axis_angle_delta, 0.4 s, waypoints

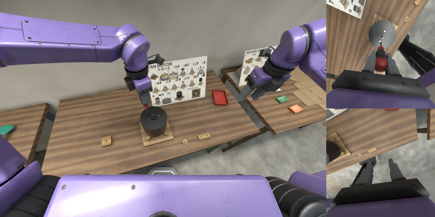R 406 -339 362, -1 0 -100, 7 -100 0, 46. L 406 77 352, -1 -1 -100, -87 -48 1, 29. Base. Head 0 57. Camera 120 0 719, 54 0 -84, 0 -100 0

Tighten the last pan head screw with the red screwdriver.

right position: 0.0 0.0 0.0
left position: 0.1 0.0 0.2; rotation: 0.01 0.01 1.00 63.3; gripper: 0.0
base: 0.0 0.0 0.0
head: 0.0 -0.1
